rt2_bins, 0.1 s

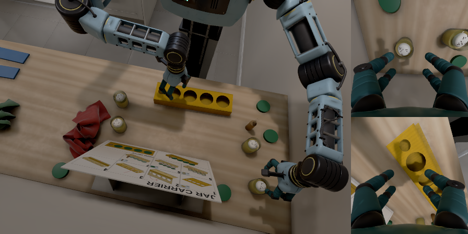R 341 -1 988, 0 0 -100, -91 42 0, 56, tips 19 -36 131, 19 36 131, -19 36 131, -19 -37 131. L 567 416 988, 0 0 -100, -99 -17 1, 57, tips 19 36 131, 19 -36 131, -19 -36 131, -19 36 131. Base. Camera 728 101 1648, -38 -8 -92, -31 95 4

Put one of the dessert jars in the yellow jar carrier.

0 128 128 128 128 128 128 127 128 128 128 128 128 128 128 128 128 128 128 128 128 128 128 128 128 128 124 128 128 128 128 128 128 128 128 128 128 128 128 128 129 127
